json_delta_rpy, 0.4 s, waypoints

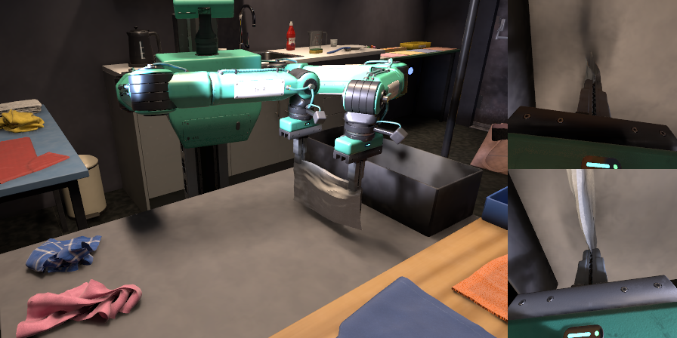R 463 152 142, -2 1 -100, 24 -97 -1, 2. L 663 197 143, 0 0 -100, 24 -97 0, 2. Base. Camera 1339 -293 534, -87 31 -40, 34 94 -2

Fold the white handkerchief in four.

{"right": {"position": {"x": 3.2, "y": -12.9, "z": -22.2}, "rotation": {"roll": 3.4, "pitch": 0.6, "yaw": 0.0}, "grip": 0.00}, "left": {"position": {"x": 4.0, "y": -12.9, "z": -21.0}, "rotation": {"roll": 3.4, "pitch": 0.7, "yaw": -0.5}, "grip": 0.05}}
